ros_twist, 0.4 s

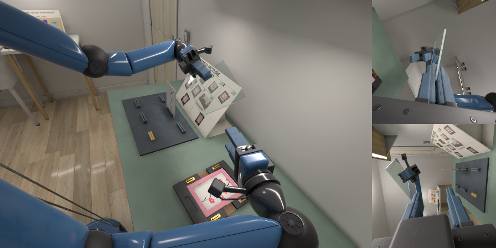R 525 -262 309, 53 84 -9, 10 -17 -98, 44. L 617 -71 393, -30 -95 -4, -46 11 88, 6. Base. Camera 215 -399 624, 54 54 -65, 74 -67 5

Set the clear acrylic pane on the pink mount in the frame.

right_twist: {linear: {x: -0.040, y: -0.029, z: 0.099}, angular: {x: 0.03, y: -0.62, z: 0.32}}
right_gripper: {position: 0.044}
left_twist: {linear: {x: 0.000, y: 0.000, z: 0.000}, angular: {x: 0.00, y: 0.00, z: 0.00}}
left_gripper: {position: 0.000}
cmd_vel: {linear: {x: 0.000, y: 0.000}, angular: {z: 0.000}}
